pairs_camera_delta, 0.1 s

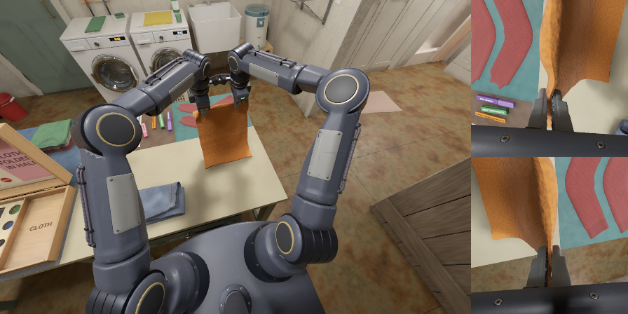R 5 -227 729, -7 35 93, -27 -91 32, 4. L -134 -193 708, -7 35 93, 27 91 -32, 5. Base. Head -16 56. Camera 1556, 0 -56 -83

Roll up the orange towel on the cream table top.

R: position x=-5 y=-31 z=-20 rotation rx=+3.4 ry=-1.0 rz=+0.3 grip=-4 | L: position x=-5 y=-32 z=-20 rotation rx=+3.2 ry=-0.8 rz=+0.5 grip=-1 | base forward=+0 left=+0 turn_left=+0.0
